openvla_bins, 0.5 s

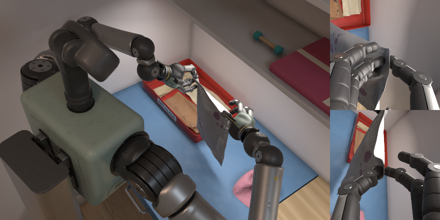R 231 15 1320, -16 -38 91, 58 -78 -22, 0, tips 0 -11 146, 23 30 147, 0 5 143, -23 30 147. L 107 -119 1444, 70 7 71, 48 -78 -40, 0, tips 0 11 145, 23 -19 146, 0 -6 144, -23 -19 147. Base. Camera 1349, 1 -69 -73

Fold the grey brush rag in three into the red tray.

128 128 128 128 128 128 0 128 128 128 128 128 128 128 128 128 128 128 128 129 128 128 128 128 128 0 128 128 128 128 128 128 128 128 128 128 128 128 128 128 128
